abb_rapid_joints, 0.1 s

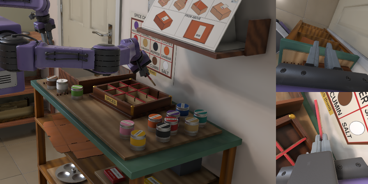R joints 90 42 83 87 -101 -48 -7, 699 -149 955, 67 28 -69, 74 -34 58, 5. L joints 155 74 28 113 -56 -95 -26, 479 395 1004, 19 7 -98, 98 8 20, 18. Torso joints 729. Base. Camera -349 -1414 1466, 59 73 -35, 79 -61 5
T_ROB_R: MoveAbsJ [89.6,42.4,83.5,87.1,-101.4,-48.2,-6.8], vmax, fine, tool0;
T_ROB_R: g_MoveTo 4.8;
T_ROB_L: MoveAbsJ [155.3,73.6,28.2,112.6,-56.1,-94.6,-25.6], vmax, fine, tool0;
T_ROB_L: g_MoveTo 18.0;
Set_torso [728.6];
Set_base [0.0,0.0,0.0];

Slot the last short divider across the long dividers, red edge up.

T_ROB_R: MoveAbsJ [92.9,47.6,82.4,98.8,-104.5,-68.3,35.0], vmax, fine, tool0;
T_ROB_R: g_MoveTo 0.0;
T_ROB_L: MoveAbsJ [155.4,73.7,28.2,112.7,-56.2,-94.6,-25.6], vmax, fine, tool0;
